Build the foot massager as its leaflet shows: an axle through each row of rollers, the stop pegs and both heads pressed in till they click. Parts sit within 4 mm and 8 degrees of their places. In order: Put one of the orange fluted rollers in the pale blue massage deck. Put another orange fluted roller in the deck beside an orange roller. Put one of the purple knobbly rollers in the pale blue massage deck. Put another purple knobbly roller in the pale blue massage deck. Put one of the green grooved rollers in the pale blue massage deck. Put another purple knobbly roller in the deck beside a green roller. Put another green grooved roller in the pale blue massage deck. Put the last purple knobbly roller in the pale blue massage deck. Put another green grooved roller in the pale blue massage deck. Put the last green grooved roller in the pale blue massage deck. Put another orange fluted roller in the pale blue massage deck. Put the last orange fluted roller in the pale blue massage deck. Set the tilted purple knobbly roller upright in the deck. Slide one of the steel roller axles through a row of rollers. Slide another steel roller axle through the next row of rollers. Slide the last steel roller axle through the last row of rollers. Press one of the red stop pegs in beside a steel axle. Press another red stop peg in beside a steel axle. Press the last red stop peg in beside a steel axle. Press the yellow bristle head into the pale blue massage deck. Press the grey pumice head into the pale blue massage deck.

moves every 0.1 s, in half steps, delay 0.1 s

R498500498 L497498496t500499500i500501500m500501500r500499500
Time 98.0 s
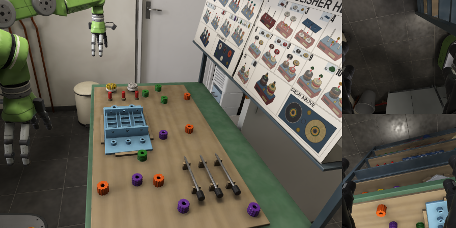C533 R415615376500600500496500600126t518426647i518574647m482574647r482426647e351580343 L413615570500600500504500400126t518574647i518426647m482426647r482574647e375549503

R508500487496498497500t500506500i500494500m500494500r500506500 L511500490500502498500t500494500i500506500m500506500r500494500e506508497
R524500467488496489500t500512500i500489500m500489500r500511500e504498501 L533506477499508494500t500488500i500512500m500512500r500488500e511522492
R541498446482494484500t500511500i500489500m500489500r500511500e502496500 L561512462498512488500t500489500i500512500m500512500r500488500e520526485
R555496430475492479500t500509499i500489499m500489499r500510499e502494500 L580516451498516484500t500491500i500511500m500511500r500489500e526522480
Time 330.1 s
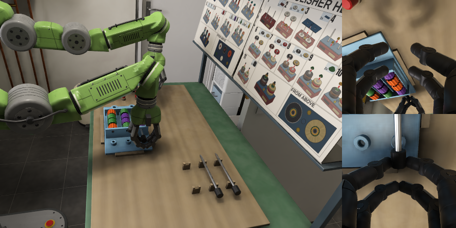C533 R489634407500600500597500525014t518485646i518515646m482505643r482494643e422585372 L489619478496597475599500484028t518522647i518478646m482478647r482522646e419571468

R492500527
R492500527
R491498525
R491498521
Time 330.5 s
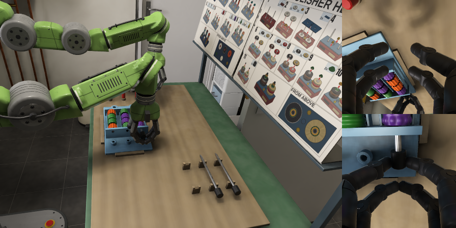C533 R488634413500600500597500524014t518485646i518515646m482505643r482494643e422584375 L489619478496597475599500484028t518522647i518478646m482478647r482522646e419571468

R494500515
R495500511
R495500509
R495500507
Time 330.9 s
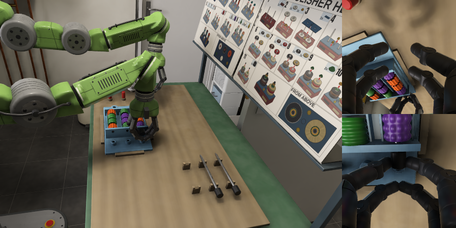C533 R487634416500600500597500525014t518485646i518515646m482505643r482494643e422583376 L489619478496597475599500484028t518522647i518478646m482478647r482522646e419571468

R497500506
hold
hold
hold
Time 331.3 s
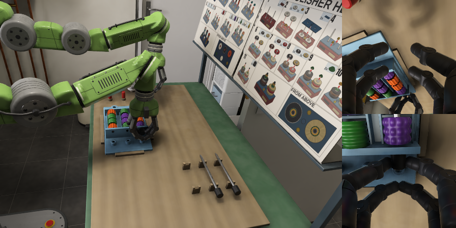C533 R487634417500600500597500524014t518485646i518515646m482505643r482494643e422583376 L489619478496597475599500484028t518522647i518478646m482478647r482522646e419571468

R498498500
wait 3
Rt500511496i500485494m500492497r500508497
Rt500505499i500493498m500497499r500503499
Rt500499500i500501500m500501500r500499500
Rt500499500
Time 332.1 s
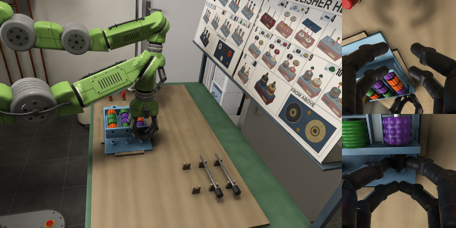C533 R487634417500600500597500524015t518484647i518515646m482506643r482493643e422583376 L489619478496597475599500484028t518522647i518478646m482478647r482522646e419571468

Rt500498500i500502500m500502500r500498500
Rt500498500i500502500m500502500r500498500
Rt500496499i500504499m500505500r500495500
Rt500495500i500506500m500511502r500489502
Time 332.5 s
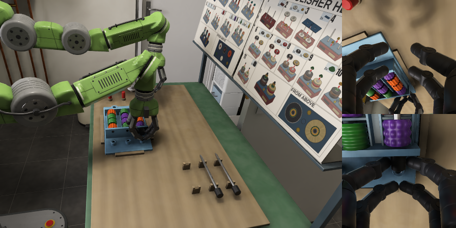C533 R487634417500600500597500525020t518482647i518518647m482508643r482491644e422583376 L489619479496597474599500484028t518522647i518478646m482478647r482522646e419571468

Ri500504500m500512502r500489502
Rm500510502r500491502
Rm500506502r500494502
Ri500501500m500504501
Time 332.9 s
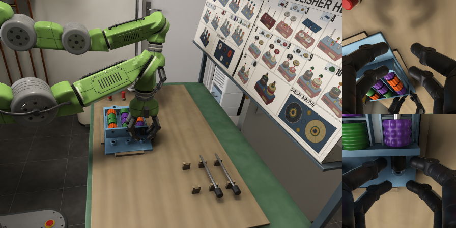C533 R487634417500600500597500525029t518477647i518522646m482520645r482480646e422583376 L489619478496597475599500484028t518522647i518478646m482478647r482522646e419571468

hold
R496498501r500499500
R494494503
R496476503500500498500
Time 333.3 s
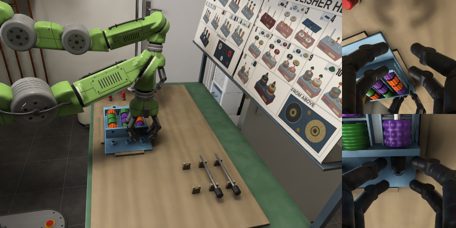C533 R487634417500600500597500525030t518477647i518523646m482523646r482478647e422583376 L489619478496597474599500484028t518522647i518478646m482478647r482522646e419571468

R500454498501500496500
R517444480503500494500
R541450458503500492500
R561468441501500492500
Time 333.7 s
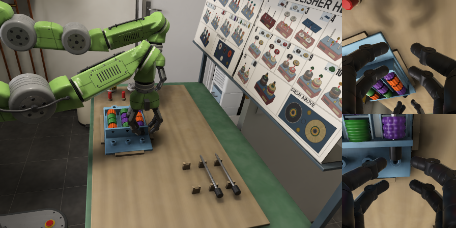C533 R490624414504600502597495525030t518477647i518523646m482523646r482477647e423580375 L488619479496597474599500484028t518522647i518478646m482478647r482522646e419571468

R572488432501500492500
R577500427503500492500
R577502429503500490500
R575500429503500490500
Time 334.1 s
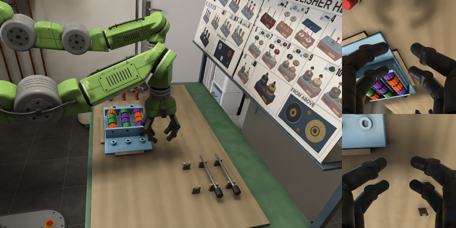C533 R506623400510599503596490524030t518477647i518523646m482523646r482477647e430579370 L489619478496597475599500484028t518522647i518478646m482478647r482522646e419571468

R573500430503500490500
R575502427502500488500
R575502429500500488500
R575502429501500490500
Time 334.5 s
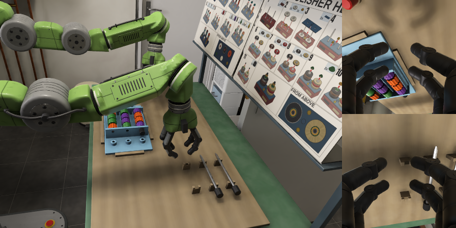C533 R522624386516599504596484524030t518477647i518523646m482523646r482477647e438577364 L489619478496597475599500484028t518522647i518478646m482478647r482522646e419571468

R575500429503500490500
R574502432503500490500
R572502434502500488500
R556506448503500490500
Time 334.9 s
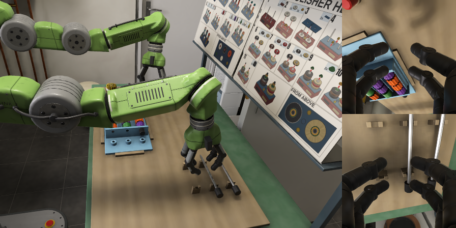C533 R538624373521598506595478524030t518477647i518523646m482523646r482477647e448570358 L489619478496597475599500484028t518522647i518478646m482478647r482522646e419571468

R534512465501500492500
R514510484
hold
hold
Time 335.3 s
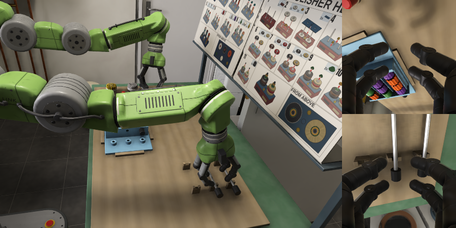C533 R543626368524597506594475524030t518477647i518523646m482523646r482477647e450568355 L489619478496597475599500484028t518522647i518478646m482478647r482522646e419571468

hold
hold
hold
R496500501
hold
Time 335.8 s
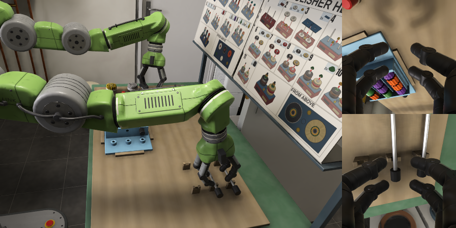C533 R543626368525597506594474524030t518477647i518523646m482523646r482477647e450569356 L489619478496597475599500484028t518522647i518478646m482478647r482522646e419571468

hold
hold
R496508501t500502499i500499500m500499500r500502500
R496518501t500506498i500494498m500494498r500507498
R498528500t500501500i500499500m500499500r500501500
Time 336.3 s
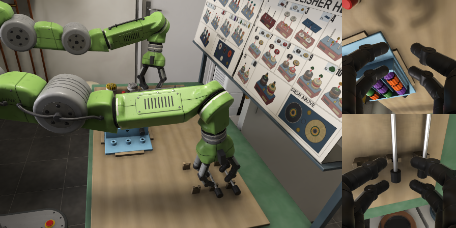C533 R543628368525597506594475524027t518479646i518522646m482521646r482479646e450569356 L489619478496597475599500484028t518522647i518478646m482478647r482522646e419571468

R500532500t500502499i500497499m500497499r500503499
R498532502t500498501i500502501m500502501r500497501
R498526502
R498516500
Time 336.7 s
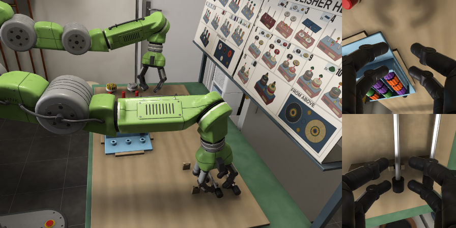C533 R544635368524597506594475524026t518479646i518521646m482521646r482479646e451570356 L489619478496597475599500484028t518522647i518478646m482478647r482522646e419571468

R498508498
R496502499
hold
hold
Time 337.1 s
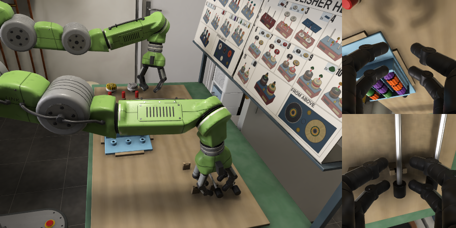C533 R544636368525597506594474524027t518479647i518521646m482521646r482478647e451570356 L489619478496597475599500484028t518522647i518478646m482478647r482522646e419571468

Rt500503500i500498500m500498500r500503500
Rt500505500i500496500m500496500r500505500
Rt500505500
Rt500505500i500496500m500496500r500505500
Rt500505500i500496500m500496500r500505500
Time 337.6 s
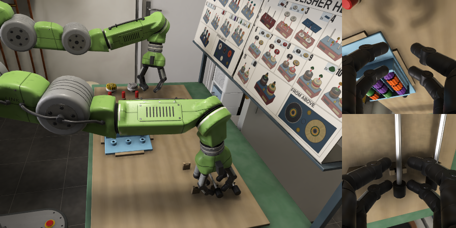C533 R544636368525597506594474524017t518484647i518518646m482518646r482483647e451570356 L489619478496597475599500484028t518522647i518478646m482478647r482522646e419571468

Rt500505500i500496500m500496500r500505500
Rt500505500i500496500m500501500r500500499
Rt500505500i500496500m500501500r500499499
Rt500503500i500496500
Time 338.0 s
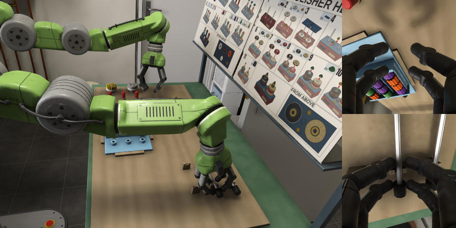C533 R544636368525597506594475524007t518490647i518513646m482518647r482483647e451570356 L489619478496597475599500484028t518522647i518478646m482478647r482522646e419571468

Rt501500500i500496500
Ri500495500
Rt500505498i500497499m500495499r500504499
Rt500509496i500493496m500490496r500509497
Rt500511496i500490495m500488496r500512496
Rm500489496
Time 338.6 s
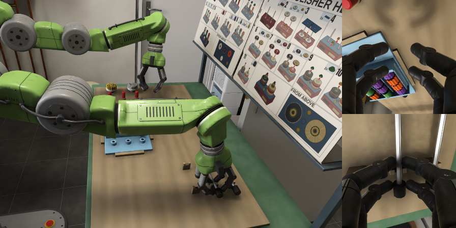C533 R544637368525597506594475524004t518491647i518511646m482516646r482484646e451570356 L489619478496597475599500484028t518522647i518478646m482478647r482522646e419571468

hold
Rr500509497
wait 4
R496496501
R496494501
hold
hold
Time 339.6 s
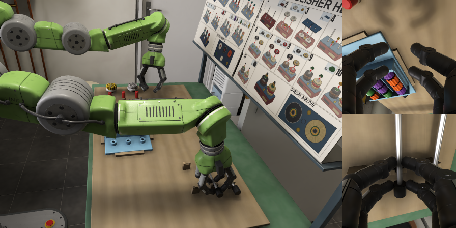C533 R544636368525597506594475524003t519491647i518511646m482516646r482485646e451570356 L489619478496597475599500484028t518522647i518478646m482478647r482522646e419571468

hold
R496492499t500511495i501487495m500487495r500512496
R494484499i501487494m500486494r500512495
R488468502500502502500e496500503
R474458503499500506500i501486494e495504505
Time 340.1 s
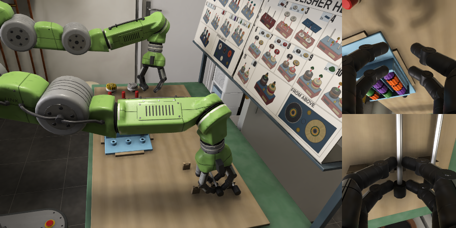C533 R543633368525597506594475524003t519492647i518511646m482516646r482485646e450570356 L489619478496597475599500484028t518522647i518478646m482478647r482522646e419571468

R441466510497500508500i501486494m501486495
R409480516497500510500
R391496519496500513500
R391498519496500513500
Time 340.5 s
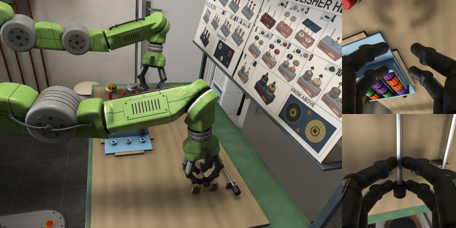C533 R528628371519598505595480524003t519492647i518511646m482516646r482485646e440580357 L489619478496597474599500484028t518522647i518478646m482478647r482522646e419571468

R390502519496498515500
R391502519498498514500
R393502518498500514500
R394504520496500515500
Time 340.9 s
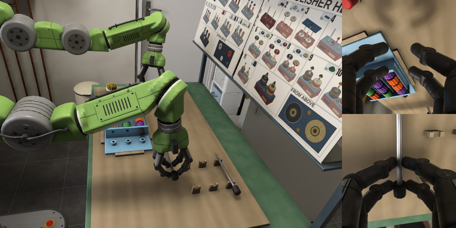C533 R506629375512599503596488525003t519492647i518511646m482516646r482485646e426587358 L489619478496597474599500484028t518522647i518478646m482478647r482522646e419571468

R394502520496500515500
R395504518496500515500
R415512513498500512500
R441522508498500512500
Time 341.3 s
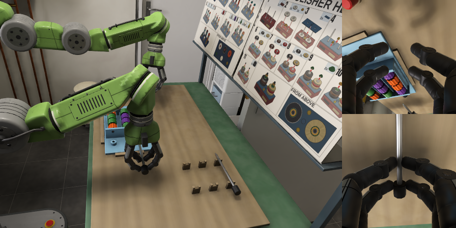C533 R487630379504600500597496525003t519492647i518511646m482516646r482485646e413589358 L488619478496597474599500484028t518522647i518478646m482478647r482522646e419571468

R468518504
R488508502
hold
hold
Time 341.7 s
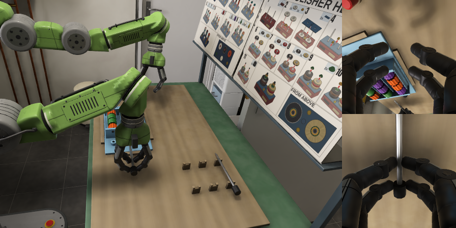C533 R483632380500600500597500525003t519492647i518511646m482516646r482485646e411589358 L489619478496597475599500484028t518522647i518478646m482478647r482522646e419571468

hold
hold
R498500498t499511495i501486494m501487495r501512496
Ri501486494m501487495r501512496
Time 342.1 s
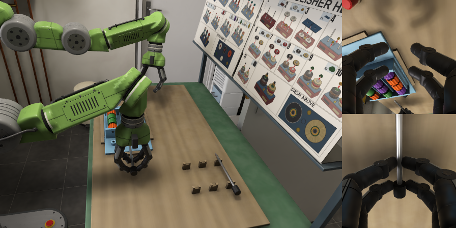C533 R483632379500600500597500525003t518492647i518511646m482516646r482485646e411589358 L489619478496597475599500484028t518522647i518478646m482478647r482522646e419571468

Ri501486494m501486495r501512496
Ri501486494m501486495r501512496
Ri501486494m501487495r501512496
Ri501486494m501486495r501512495
R497500504502498500500i501486494m501486495r501512495
R494504515504498501500i501486494m501486495r501512495
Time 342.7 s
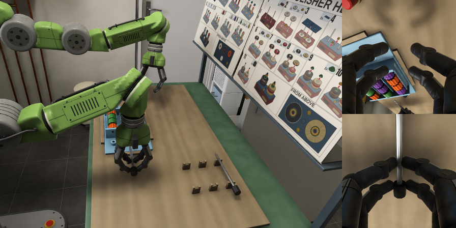C533 R483633379500600500597500525003t518492647i518511646m482516646r482485646e411589358 L489619478496597475599500484028t518522647i518478646m482478647r482522646e419571468

R492504527504500501500i501486494m501486495r501512496
R489502536i501486494m501486495r501512496
R489498536i501486494m501486495r501512496
R490498530i501486494m501486495r501512496
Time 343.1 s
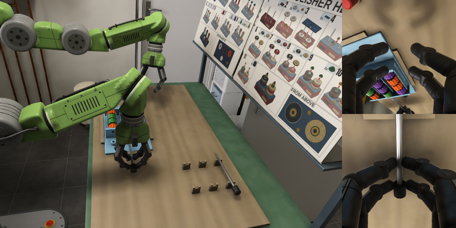C533 R481634385500600502597500526003t518492647i518511646m482516646r482485646e410589360 L489619478496597475599500484028t518522647i518478646m482478647r482522646e419571468

R491498523i501486494m501486495r501512495
R492498517i501486494m501486495r501512495
R494498515i501486494m501486495r501512495
R494498517i501486494m501486495r501512496
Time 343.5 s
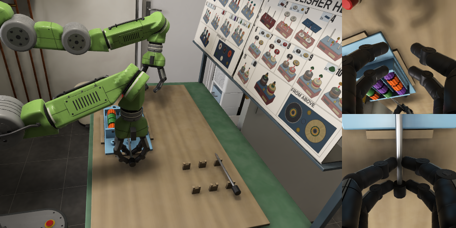C533 R480633390500600502597500526003t518492647i518511646m482516646r482485646e410589361 L489619478496597475599500484028t518522647i518478646m482478647r482522646e419571468

R494498519i501486494m501486495r501512496
R493498523i501486493m501486494r501512495
R490498530i501486494m501486495r501512495
R488498534i501486494m501486495r501512495
